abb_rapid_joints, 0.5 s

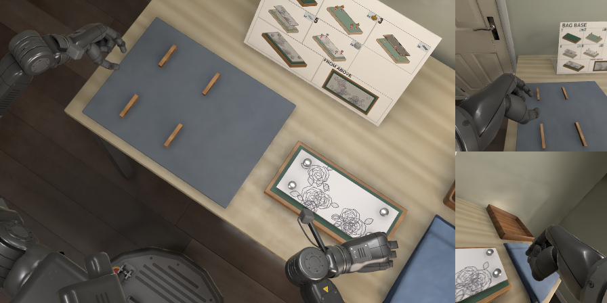R joints 69 65 -78 126 7 -100 96, 495 -374 161, 41 -36 -84, 63 -56 54, 0, tips 21 44 80, 17 48 124, 6 43 75, -10 40 66, -22 39 59. L joints 26 60 -1 106 71 -71 45, 506 358 193, 16 -55 -82, -96 -27 0, 17, tips 15 -25 125, 15 -69 125, 6 -43 74, -10 -40 66, -21 -39 59. Torso joints 268. Base. Camera 165 -166 1498, 22 14 -97, 57 -82 1
T_ROB_R: MoveAbsJ [68.9,64.6,-77.5,125.8,7.0,-100.2,96.2], vmax, fine, tool0;
T_ROB_R: g_MoveTo 0.0;
T_ROB_R: Set_thumb [20.9,43.7,80.4];
T_ROB_R: Set_index [17.2,47.7,124.3];
T_ROB_R: Set_middle [6.2,43.3,74.7];
T_ROB_R: Set_ring [-10.1,40.0,66.0];
T_ROB_R: Set_little [-22.5,38.7,59.5];
T_ROB_L: MoveAbsJ [26.4,59.8,-0.7,106.3,70.9,-70.7,44.9], vmax, fine, tool0;
T_ROB_L: g_MoveTo 16.8;
T_ROB_L: Set_thumb [15.3,-24.5,124.7];
T_ROB_L: Set_index [15.0,-69.3,125.3];
T_ROB_L: Set_middle [6.2,-43.3,74.0];
T_ROB_L: Set_ring [-9.7,-40.3,65.7];
T_ROB_L: Set_little [-21.0,-39.1,59.2];
Set_torso [268.1];
Set_base [0.0,0.0,0.0];

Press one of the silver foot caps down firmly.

T_ROB_R: MoveAbsJ [68.8,46.5,-81.1,117.7,1.9,-103.5,96.1], vmax, fine, tool0;
T_ROB_R: Set_thumb [21.6,44.6,80.8];
T_ROB_R: Set_index [17.5,47.9,124.8];
T_ROB_R: Set_middle [6.1,42.8,75.2];
T_ROB_R: Set_ring [-10.2,40.0,65.9];
T_ROB_R: Set_little [-22.4,37.9,59.7];
T_ROB_L: MoveAbsJ [26.2,59.7,-0.7,106.2,70.8,-70.6,44.8], vmax, fine, tool0;
T_ROB_L: Set_thumb [15.2,-24.6,124.7];
T_ROB_L: Set_index [14.8,-68.9,125.2];
T_ROB_L: Set_middle [5.9,-43.5,73.4];
T_ROB_L: Set_ring [-9.8,-39.6,65.5];
T_ROB_L: Set_little [-20.6,-39.1,59.1];
Set_torso [269.3];
Set_base [0.0,0.1,0.0];
